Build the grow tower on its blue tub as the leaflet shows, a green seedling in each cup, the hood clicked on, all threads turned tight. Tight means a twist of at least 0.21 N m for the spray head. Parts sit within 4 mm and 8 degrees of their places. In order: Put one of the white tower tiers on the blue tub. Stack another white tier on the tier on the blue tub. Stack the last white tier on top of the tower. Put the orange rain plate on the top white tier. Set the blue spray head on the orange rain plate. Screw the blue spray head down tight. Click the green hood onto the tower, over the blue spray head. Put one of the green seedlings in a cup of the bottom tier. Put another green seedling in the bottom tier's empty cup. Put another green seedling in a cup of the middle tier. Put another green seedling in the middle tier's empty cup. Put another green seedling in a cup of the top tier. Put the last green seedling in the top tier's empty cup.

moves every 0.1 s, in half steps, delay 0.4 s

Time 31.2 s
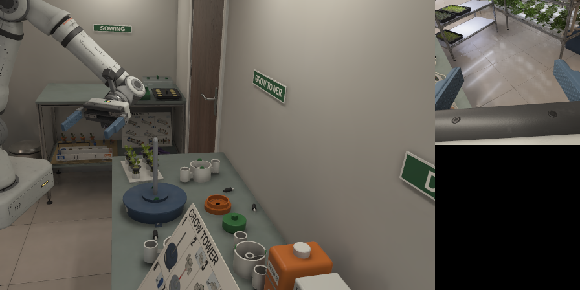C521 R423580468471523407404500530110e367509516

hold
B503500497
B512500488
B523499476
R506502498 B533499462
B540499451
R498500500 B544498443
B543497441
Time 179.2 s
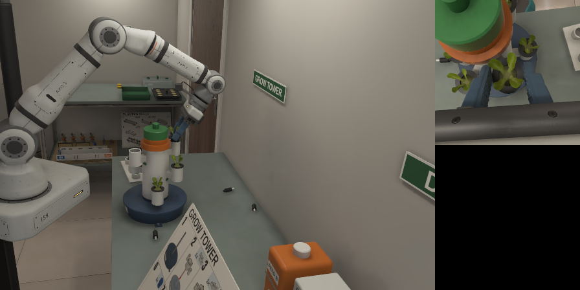C521 R468615559445582487478500597038e422529533

R500500500
hold
hold
hold
R500500500500500500517
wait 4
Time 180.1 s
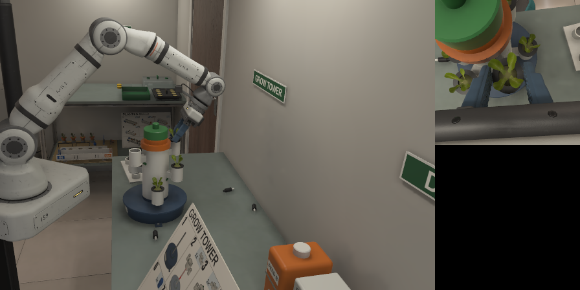C521 R468616559445582487477500597038e423529533

hold
R504494501
R511482504
R523464508500502500500
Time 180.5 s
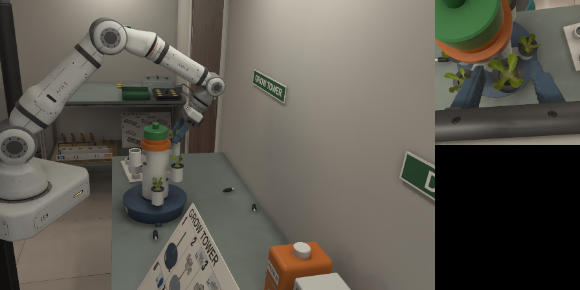C521 R468616559445582487477500597055e423529533

R531444513500506500500
R532434524500512500500
R516438539498524499500
R497456552498534499500
R479478560498540499500
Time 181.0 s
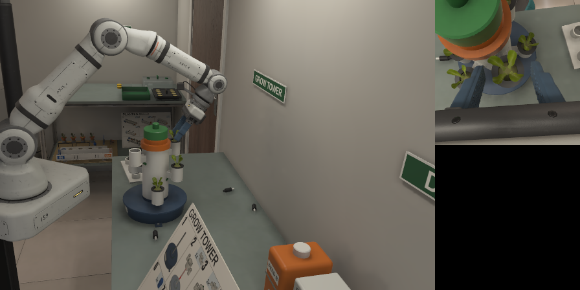C521 R471612560445582487478500598055e423530533

R471498564500540500503
R465514568502540501500
R462524572502540501500
R458532570502538501500
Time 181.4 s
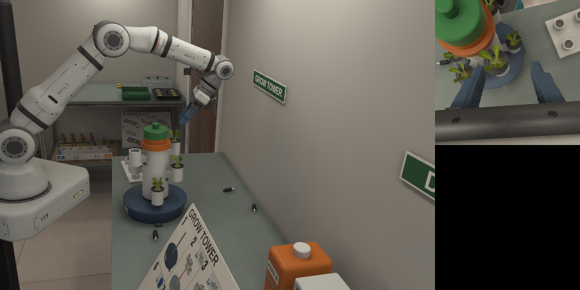C521 R474601567444583495492501600055e424531534

R458538570503538499500
R457546570503540499500
R457550570502540501500
R456550571502540501503
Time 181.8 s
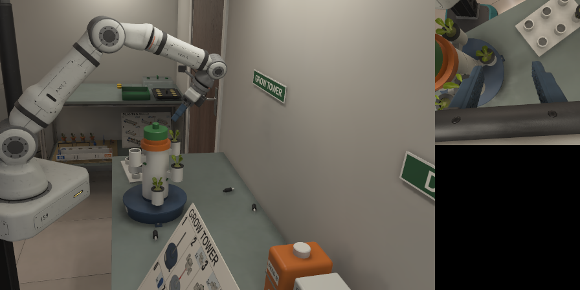C521 R468603581444582510520501598058e420528536

R456552571502538501500
R455552569503538499500
R455554569503538499504
R457554570502540501500
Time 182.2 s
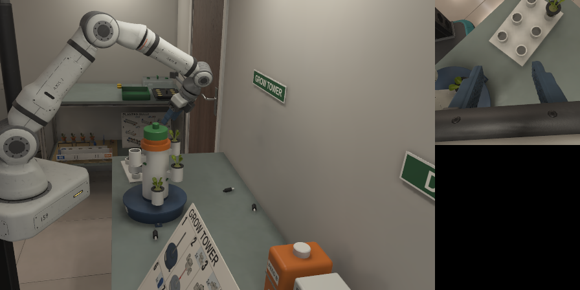C521 R459611595449582525546501589058e415525538

R457554570502540501500
R457554568502540501500
R455554567503538499500
R455554567502538501500
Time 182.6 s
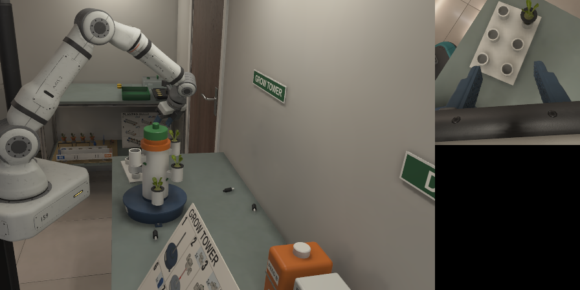C521 R450622609458582539568500574062e411523541

R458554566502538501500
R462550561500536500500
R467542552500532500500
R475528540500522500500
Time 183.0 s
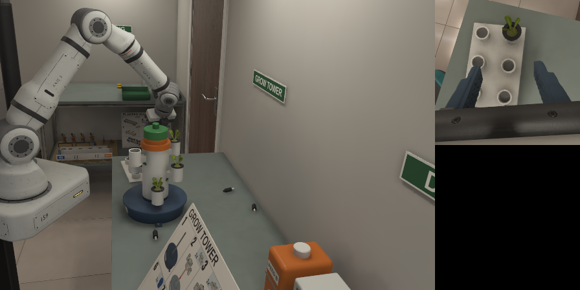C521 R442633623470581549585500552062e407524547

R483518524500514500500
hold
hold
hold
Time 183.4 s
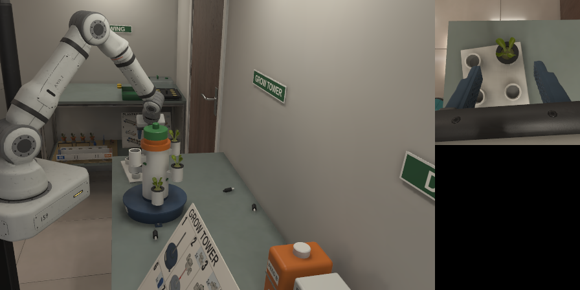C521 R434643635482581555595500530062e403526555

hold
R500512506502500501495
R498528512
R495552521
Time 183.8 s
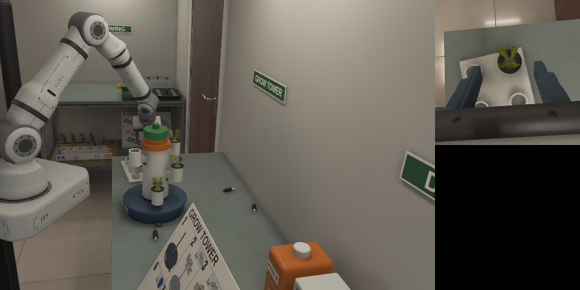C521 R432646638486582556597500524062e402527558

R495564528
R493566527
R494558523
R497542516501500498500
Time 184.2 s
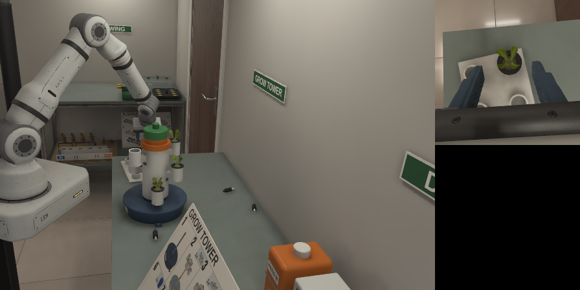C521 R432648639486581557597501524057e403529559

R498528512
R498514506
hold
hold
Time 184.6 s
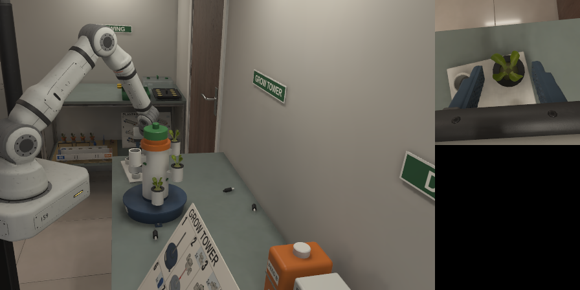C521 R430661644486581557597501524057e406537567

hold
R500500500500500500479
hold
hold
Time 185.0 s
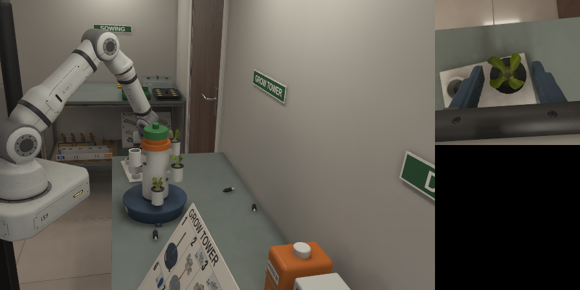C521 R430665645486581557597500524057e407540570

hold
hold
hold
R500496500
R500482500
